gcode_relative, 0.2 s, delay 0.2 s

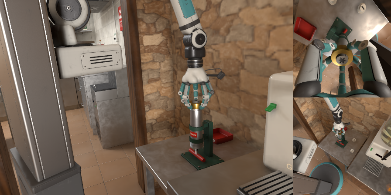R 452 -173 978, 0 0 -100, -80 61 0, 54, tips 0 -36 146, 34 -12 146, 21 28 146, -20 28 146, -33 -11 146. Base. Camera -219 -647 1224, 63 73 -25, 74 -67 -8

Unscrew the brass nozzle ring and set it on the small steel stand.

G91 G1 X0.4 Y0.0 Z0.2 A0.0 B0.0 C-14.3 S58.4
M100 (thumb) 0.0 -2.2 0.3
M100 (index) 1.9 -0.9 0.3
M100 (middle) 2.0 1.4 0.3
M100 (ring) -0.8 2.5 0.4
M100 (little) -1.8 -0.4 0.2
